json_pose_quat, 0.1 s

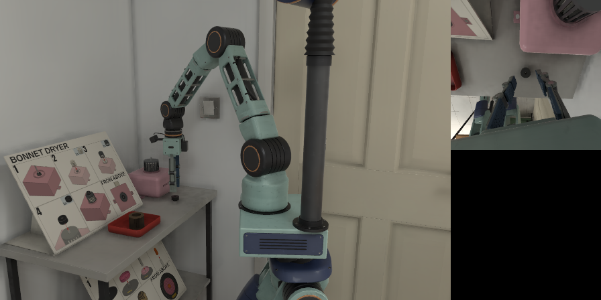R 348 -332 66, 0 -1 -100, -2 -100 1, 52. Base. Camera 87 1095 527, 5 -97 -22, -100 -5 0
{"arm": {"position": [0.348, -0.332, 0.066], "rotation": [0.006, 1.000, -0.010, 0.001], "gripper": 0.052}, "base": [0.000, 0.000, 0.000]}

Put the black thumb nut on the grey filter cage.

{"arm": {"position": [0.349, -0.331, 0.047], "rotation": [0.005, 1.000, -0.010, 0.001]}}
